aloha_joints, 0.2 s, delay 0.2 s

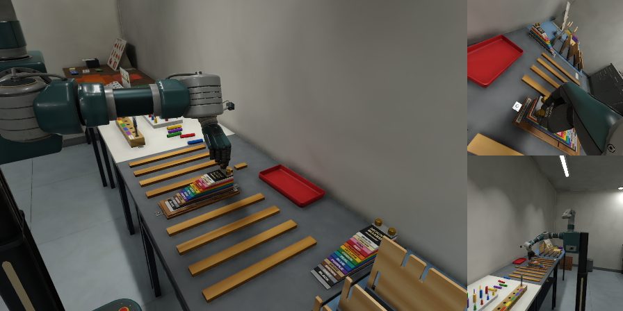R joints 89 13 -110 81 -101 105 -21, 544 -58 101, 0 -1 -100, -1 -100 1, 5, tips 15 33 125, 16 60 126, 7 45 70, -10 42 61, -22 41 56. Torso joints 767. Base. Camera 119 -808 598, 47 74 -47, 85 -53 0
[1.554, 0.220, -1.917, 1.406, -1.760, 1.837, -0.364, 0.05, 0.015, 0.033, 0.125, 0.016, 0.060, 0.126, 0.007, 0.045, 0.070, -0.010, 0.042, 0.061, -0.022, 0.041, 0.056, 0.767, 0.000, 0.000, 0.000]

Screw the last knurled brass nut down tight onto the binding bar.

[1.554, 0.220, -1.917, 1.406, -1.761, 1.837, -0.364, 0.11, 0.012, 0.029, 0.125, 0.019, 0.064, 0.125, 0.007, 0.045, 0.069, -0.010, 0.042, 0.061, -0.022, 0.041, 0.055, 0.767, 0.000, 0.000, 0.000]
